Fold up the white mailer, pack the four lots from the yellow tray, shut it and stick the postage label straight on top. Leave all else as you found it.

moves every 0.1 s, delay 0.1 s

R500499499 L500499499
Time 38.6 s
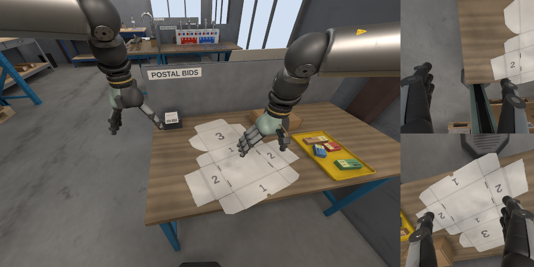C541 R553591336499600500400499498126t500425645i523574647m500574647r477574647e607503286 L446574346500600500600500502126t500576645i523426647m500426647r477426647e403494284

B499497501
B496490503
B491481505
B487471508
B483462511
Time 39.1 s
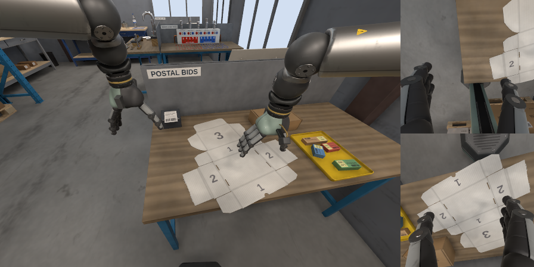C541 R554591335500600500400500498126t500425645i523574647m500574647r477574647e607503285 L447575346501600500600499502126t500576645i523426647m500426647r477426647e403494284

B480454513
B477448514
B475443516
B474440517
B473437517
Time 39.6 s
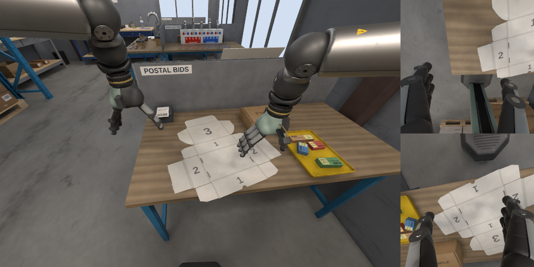C541 R554591336500600500400500498126t500425645i523574647m500574647r477574647e604503286 L446574346500600500600500502126t500576645i523426647m500426647r477426647e400494286

B473437517
B473439517
B475443516
B478448514
B480454513
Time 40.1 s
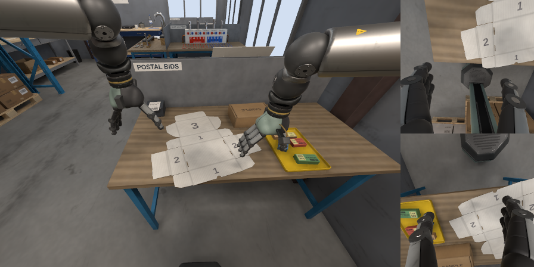C541 R553591336499600500400499498126t500425645i523574647m500574647r477574647e604503287 L446574346500600500600500502126t500576645i523426647m500426647r477426647e400494286

B483462511
B486470509
B491480506
B495489503
hold
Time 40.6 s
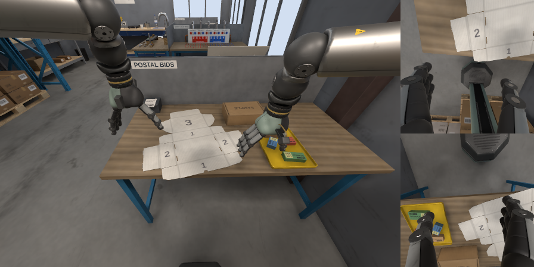C541 R553591336499600500400499498126t500425645i523574647m500574647r477574647e606503286 L446574346500600500600500502126t500576645i523426647m500426647r477426647e402494285

hold
hold
hold
hold
hold
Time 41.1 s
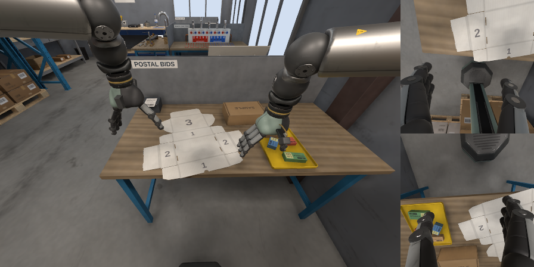C541 R554591336500600500400500498126t500425645i523574647m500574647r477574647e607503285 L446574346500600500600500502126t500576645i523426647m500426647r477426647e403494284

hold
hold
L499499499
R500496499e499497502 L500496499e501497502
R500490498e499491501 L500490498e501492502
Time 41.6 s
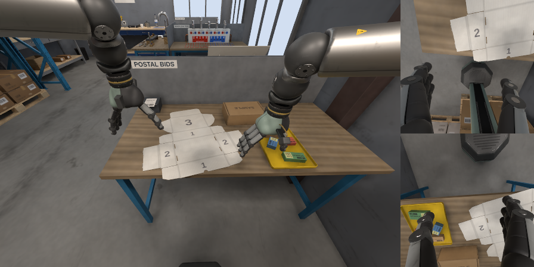C541 R554591336499600500400499498126t500425645i523574647m500574647r477574647e607503286 L446574346500600500600500502126t500576645i523426647m500426647r477426647e403494284

R500484498e499485501 L500484498e501485502
R500479498e498481502 L500479498e502481501
R500473499e498478501 L500474499e503478501
R499472499e498477500 L500473499e504477501
R499476499e498478501 L500476499e503478501
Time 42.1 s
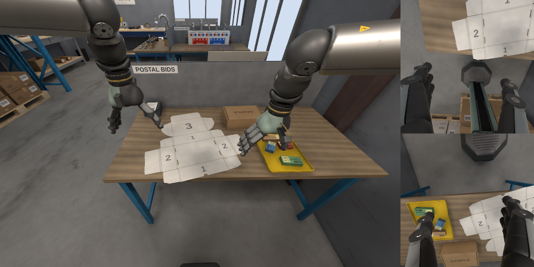C541 R554590336499600500400499498126t500425645i523574647m500574647r477574647e607504285 L446573346500600500600500502126t500576645i523426647m500426647r477426647e403494284

R500479499e498479502 L500478499e502479502
R500480499e499480502 L500479499e501480502
R500478499e499479502 L500478499e501480502
R500479499e498480502 L499479499e501480502
R499478499e498480502 L499479499e502480502
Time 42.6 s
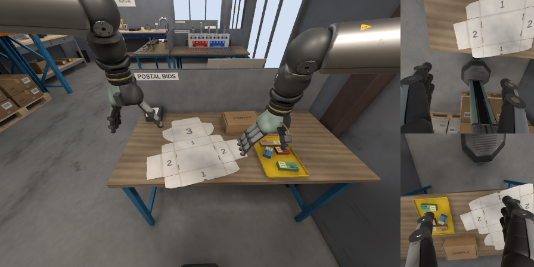C541 R554589336499600500400499498126t500425645i523574647m500574647r477574647e607502285 L446572346500600500600500502126t500576645i523426647m500426647r477426647e403493284

R499479499e498480502 L500479499e502480502
R500480499e499480502 L500480498e501481502
R500480499e499480502 L500480498e501481502
R500479498e499480502 L500479499e502480502
R500478498e499479502 L500478499e502480502
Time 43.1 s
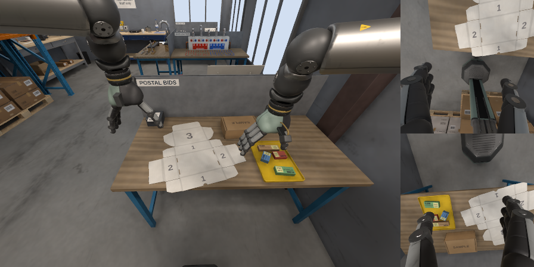C541 R554589336499600500400499498126t500425645i523574647m500574647r477574647e607502285 L446573346500600500600500502126t500576645i523426647m500426647r477426647e403493284

R500481499e499481503 L500481498e501481503
R500486499e499483504 L500486498e499483504
R499492499e499490503 L499493499
L499498499
hold
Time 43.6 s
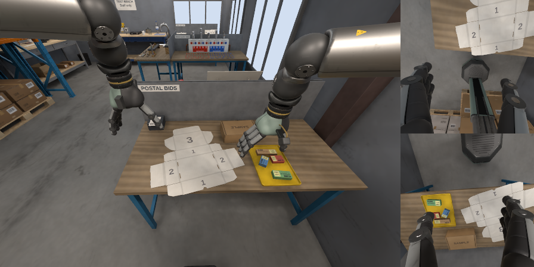C541 R553591336499600500400499498126t500425645i523574647m500574647r477574647e607503286 L446575346500600500600500502126t500576645i523426647m500426647r477426647e403494284

hold
hold
R500499498
Lt500505497i500495497m500495497r500495497
Lt500515491i500485492m500485492r500485492
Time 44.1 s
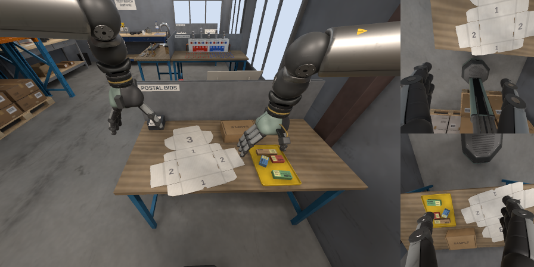C541 R553591336499600500400499498126t500425645i523574647m500574647r477574647e607503286 L446574346500600500600500502126t500576645i523426647m500426647r477426647e403494284

Lt500523484i500478487m500478487r500478487
Lt500523482i500477485m500477485r500477485
Lt500517486i500483488m500483488r500483488
hold
hold
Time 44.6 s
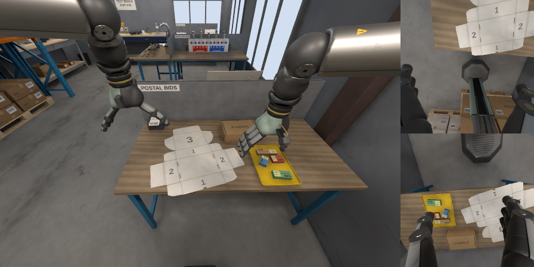C541 R554591336499600500400499498126t500425645i523574647m500574647r477574647e607503285 L446574346500600500600500502126t500599628i523400631m500400631r477400631e403494284

Lt500502498
R498502498501498500500t500502500i500498500m500498500r500498500 L501503500500497500500
R488516494504491498500t500503501i500499500m500499500r500499500 L504516506501484499500
R479530490508484496500t500509504i500495502m500495502r500495502 L508529512502472499500
R474537490509480495500t500502500i500498500m500498500r500498500 L508535514503466498500
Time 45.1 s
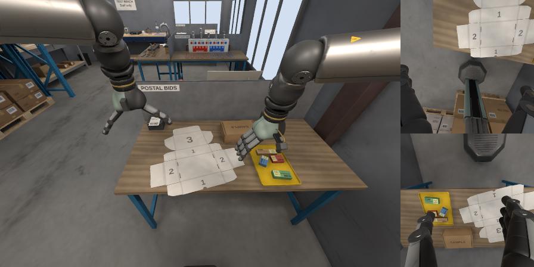C541 R550596335501600504401502489126t500427645i523572647m500572647r477572647e606504287 L447579348501600501598499518126t500602625i523398629m500398629r477398629e402496286

R474535491509480495500t500503499i500496500m500496500r500496500e480504520 L508535515503466498500
R476534490509480496500t500500498e477504520 L509534514503466498500
R477534489510480496500t500501498i500497499m500497499r500497499 L510535513503465499500
R479533490510480496500t500502499i500497499m500497499r500497499 L511534513503465498500
R481533491509480496500t500503499i500496499m500496499r500496499 L510535513503465498500
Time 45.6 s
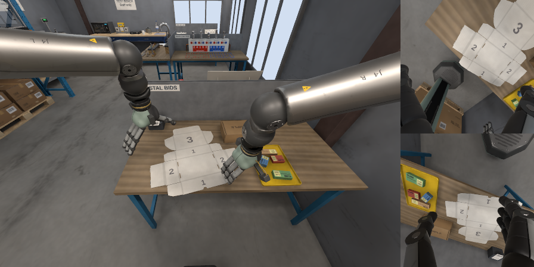C541 R538616330506597523412516455118t500431645i523567647m500567647r477567647e596506297 L453598356501600506568495573126t500602625i523398629m500398629r477398629e403508297

R482533493509480496500t500504500i500496500m500496500r500496500 L509535514503466498500e511523519
R483532493509480495500i500495500m500495500r500495500 L510535514503466499500
R485531494510481495500t500503500i500495500m500495500r500495500e475529525 L510535514503466499500
R486530494510481496500t500505500i500495500m500495500r500495500e480535523 L510535514503465498500
R488530494509480496500t500508500i500495500m500495500r500495500e484539520 L510535514503465497500
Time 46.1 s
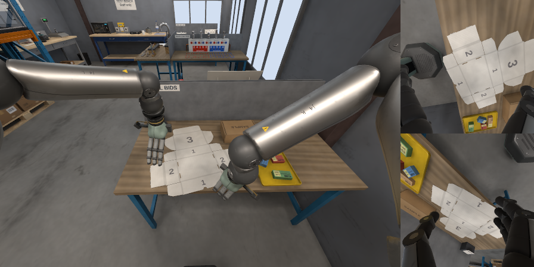C541 R529633328503591541435533431107t500435645i523560647m500560647r477560647e580517310 L458618365499599511510490599126t500602625i523398629m500398629r477398629e408521307

R489530495509479496500t500505500i500495500m500495500r500495500e490544517 L510535514503465496500
R491530496510480496500t500506500i500495500m500495500r500495500e497547514 L510535514503466495500
R493529496510480496500t500503500i500495500m500495500r500495500e506552510 L510535513504466495500
R494527497510480496500t500506500i500495500m500495500r500495500e521553504 L510533514504467495500
R496528497509481496500t500504500i500495500m500495500r500495500e536554495 L509533513504467495500
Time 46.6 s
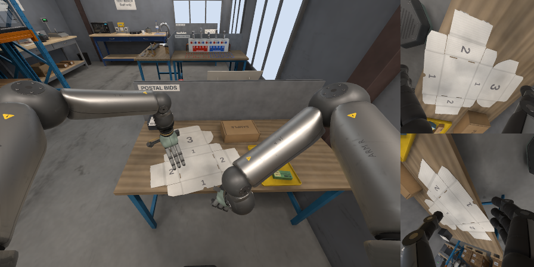C541 R523650326492583555468550420093t500443645i523553646m500553646r477553646e575540319 L463637373498599515447487584126t500602625i523398629m500398629r477398629e415537314

R498529498507486497500i500496500m500496500r500496500e538546490 L508530511504470495500
R500530498505490498500t500503500i500497500m500497500r500497500e534532487 L508526510503474495500
R499534500504493498500t500503499e523523491 L507525510503475496500
R499544504t500504500e506521497 L507528511503474496500
R499548507i500497500m500497500r500497500e495521500 L508530512504471495500
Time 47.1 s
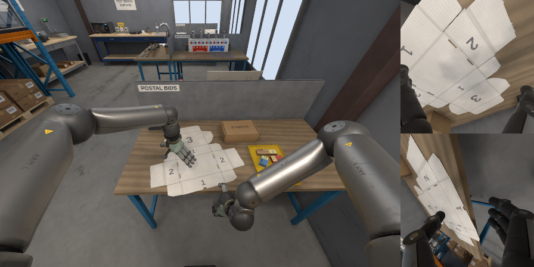C541 R522668327485578561488560421083t500448645i523548646m500549646r477549646e590563315 L467654380498598519411489544126t500602625i523398629m500398629r477398629e421552318

R499530506t500501500i500499500m500499500r500499500e495512501 L508532513504469495500
Rt500502500i500499500m500499500r500499500e498503500 L509533514504468494500
R498500500500499501500i500501500m500501500r500501500 L510535513504466494500
Rt500501500 L509532512504468495500
L506520507503481497500
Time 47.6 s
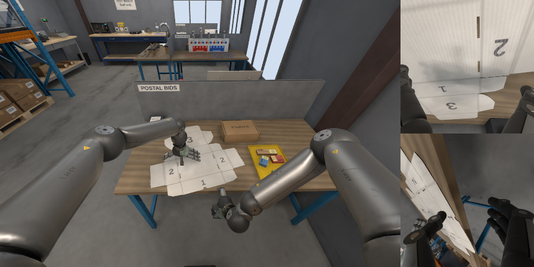C541 R522679329484578561488560421080t500450645i523547646m500547646r477547646e588569315 L472672388495597523401498486126t500602625i523398629m500398629r477398629e433569318

R500499499 L501506502501493499500
L499498499
hold
hold
hold
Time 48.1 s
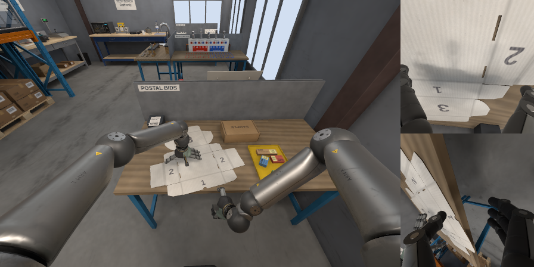C541 R522679329484578561488560421080t500450645i523548646m500548646r477548646e588569315 L473675389494597523403500474126t500602625i523398629m500398629r477398629e440574317

R499499499
L499498498
L499497498
hold
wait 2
L499510499
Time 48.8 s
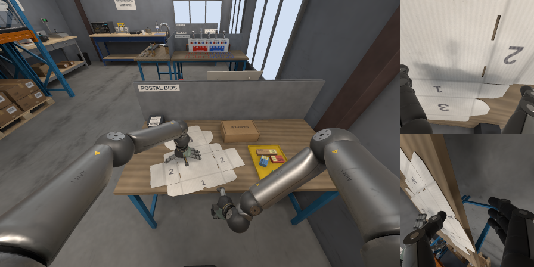C541 R522679328484578561488560421080t500450645i523548646m500548646r477548646e588569315 L473675389494597523403500475126t500602625i523398629m500398629r477398629e439574317

L498520499
L498521498
R500499499 L499515499
L500513498
L499511496500501500500
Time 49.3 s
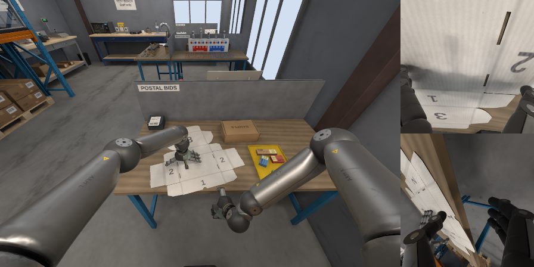C541 R522679328484578561488560421080t500450645i523548646m500548646r477548646e588569315 L473683390494597523403500474126t500602625i523397629m500398629r477398629e443579316

L501509487493508500500i500503502
L503508476486515500500
L506508469483520502500i500506504
L506507467484521503500i500505504m500501500e547511489
L505506475491515504500i500506504m500502501e533510490
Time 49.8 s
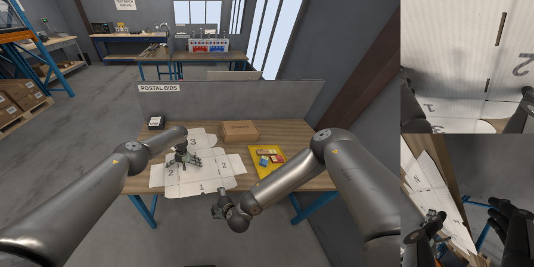C541 R522679329484578561488560421080t500450645i523548646m500548646r477548646e588569315 L474685384501600509400501491126t500604624i523395626m500396627r477397629e452581315

L501506485496508504500t500498501e518508493
Li500505503m500502501r500502501e510506496
L498506490t500498501
hold
Li500503502
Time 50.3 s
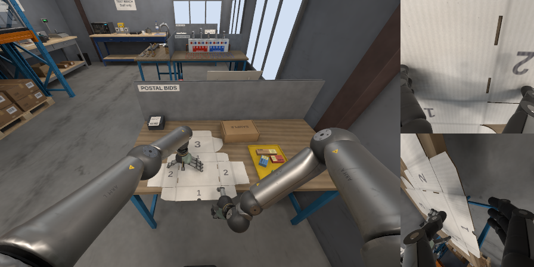C541 R522679329484578561488560421080t500450645i523548646m500548646r477548646e588569315 L476685380502600501400502502126t500603624i523398629m500398629r477397628e458582313

Lt500499501
R500500500
R505505507e507502497 L497508491i500502501m500499499
R508509515e512505494 L497509491
R507507521e516506492
R502502524e515506492 Li500501501
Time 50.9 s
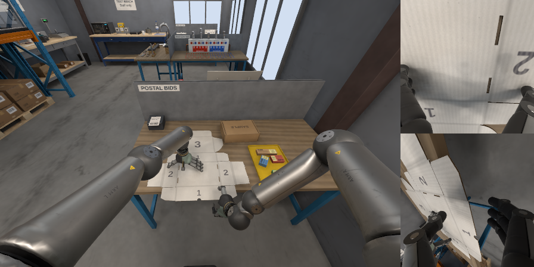C541 R523680331484578561488560421080t500450645i523548646m500548646r477548646e591570314 L476685381502600501400502502126t500603624i523399629m500398629r477398629e459582313

R499500525e514507492
R498497524e515508491
R498486515e520507488
R499474506e524505485 Lr500500499
R500471503500500500500e521501487 Lr500500499
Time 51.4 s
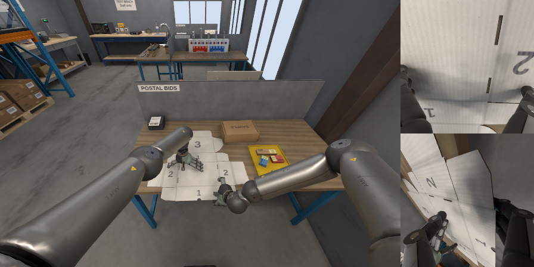C541 R524679344484578561489560421080t500450645i523548646m500548646r477549646e599574309 L476685381502600501400502502126t500603624i523397628m500398628r477398628e459583313

R499474505499499500500e514496492 Lr500500499
R498478509496499500500r500496500e505491499 L497509490t500498502
R498479515494500500500 Lr500499499
R498482520493500500500r500494500
R498485524493500500500r500493500
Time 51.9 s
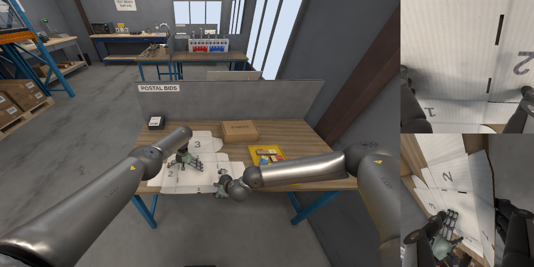C541 R524667348484580557490556418082t500450645i523548646m500550646r477552646e605572306 L476685381502600501400502502126t500603624i523397628m500398629r477398629e459583313

R498489523494500500500m500497500r500491500
R497492519495500500500
R493494516m500496501r500490501 Li500503502
R488496513498500500500m500495501r500490501
R482497511i500498501
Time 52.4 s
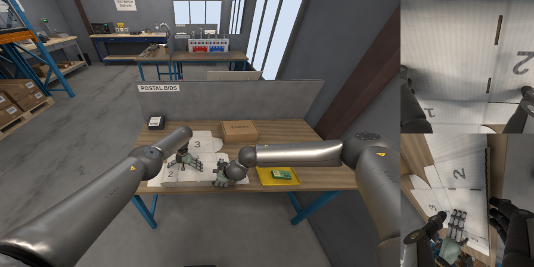C541 R523663358484585549491548413082t500450645i523549646m500550646r477550646e602567309 L476685381501600501400501502126t500603625i523397628m500398628r477397628e459583313

R477497510499501501500i500498500m500496500r500492500
R478498509i500499500r500493500
R481498510499501500500
R487500511e484498508
R491501512499500500500r500496500
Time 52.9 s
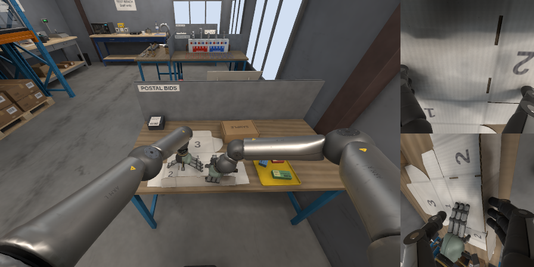C541 R514661362484587547491546412079t500450645i523548647m500547647r477546647e593568314 L476685381502600501400502502126t500603624i523398629m500398629r477398628e459583313

R495504513
R497508514r500498500
R498512515500501500500m500499500
R498514514499500500500r500501500
R498511509m500501500r500504500 Lt500497503
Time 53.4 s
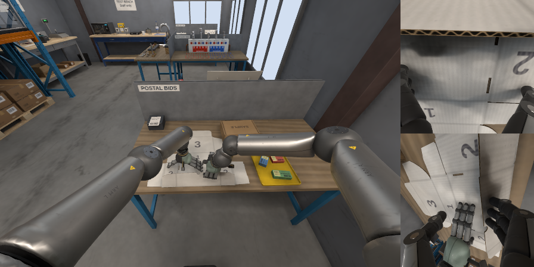C541 R512664369484588545490544411079t500450645i523549646m500546647r477543647e588568316 L476685381502600501400502502126t500603624i523398629m500398629r477398628e459582313

R499504502i500498501m500502500 Lm500499500
R499495491502501501500i500497502
R500486481503501501500i500496502r500502500
R501481476 Li500502502
R503481477502500500500 Lt500497502m500500499
